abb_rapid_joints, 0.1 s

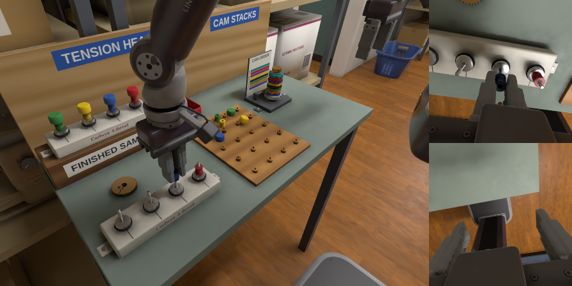R joints -6 6 20 127 0 27 6, 331 -159 212, 0 0 -100, 0 -100 0, 94. L joints 36 40 27 81 -1 32 -36, 412 443 92, -1 0 -100, -1 -100 0, 16. Torso joints 832. Base. Camera 87 637 454, 58 -53 -62, -67 -74 1
T_ROB_R: MoveAbsJ [-6.1,5.9,20.1,126.8,0.0,27.2,6.1], vmax, fine, tool0;
T_ROB_R: g_MoveTo 94.0;
T_ROB_L: MoveAbsJ [35.8,39.8,26.7,81.5,-0.5,32.3,-36.1], vmax, fine, tool0;
T_ROB_L: g_MoveTo 15.8;
Set_torso [831.7];
Set_base [0.0,0.0,0.0];

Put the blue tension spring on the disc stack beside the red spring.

T_ROB_L: MoveAbsJ [35.7,40.5,26.9,81.2,-0.5,31.7,-36.0], vmax, fine, tool0;
T_ROB_L: g_MoveTo 10.0;
Set_base [-0.2,-0.1,0.0];
